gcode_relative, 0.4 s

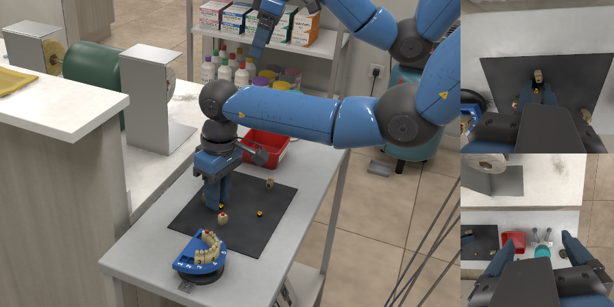R 558 -222 232, 25 0 -97, 0 -100 0, 94. L 564 115 22, 0 0 -100, -39 -92 0, 21. Base. Camera 364 870 632, 19 -82 -54, -97 -25 4

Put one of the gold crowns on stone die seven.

T2 G91 G1 X0.3 Y-0.4 Z-3.6 A0.0 B0.0 C0.0 S7.5
